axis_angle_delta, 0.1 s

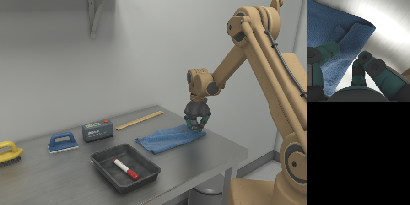R 246 -584 53, -5 6 -100, -64 76 8, 23, tips 0 -45 120, 9 5 120, -9 5 120. Camera 296 486 568, 12 -93 -36, -99 -13 1

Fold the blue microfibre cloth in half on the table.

position: 1.4 -0.1 0.0; rotation: 0.79 0.62 0.00 2.8; gripper: 2.1; thumb: 0.0 -0.1 0.0; index: -0.1 0.0 0.0; middle: 0.0 0.0 0.0
